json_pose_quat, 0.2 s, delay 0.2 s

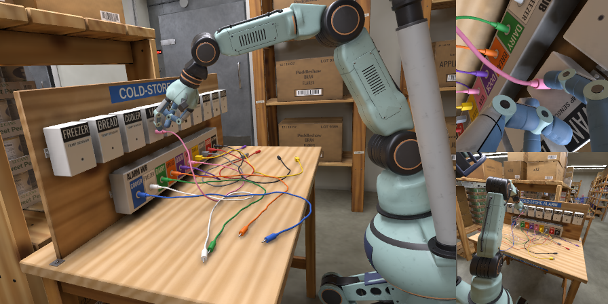R 595 162 228, 58 1 -81, 81 2 58, 33, tips 0 28 103, 20 11 146, -20 11 146. Base. Camera 103 909 371, 37 -89 -26, -93 -36 -8
{"arm": {"position": [0.595, 0.162, 0.228], "rotation": [0.215, 0.667, 0.680, 0.216], "gripper": 0.033, "thumb": [0.000, 0.028, 0.103], "index": [0.020, 0.011, 0.146], "middle": [-0.020, 0.011, 0.146]}, "base": [0.000, 0.000, 0.000]}

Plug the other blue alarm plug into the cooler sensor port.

{"arm": {"position": [0.536, 0.170, 0.247], "rotation": [0.193, 0.602, 0.739, 0.234], "thumb": [0.000, 0.028, 0.102], "index": [0.020, 0.011, 0.147]}}
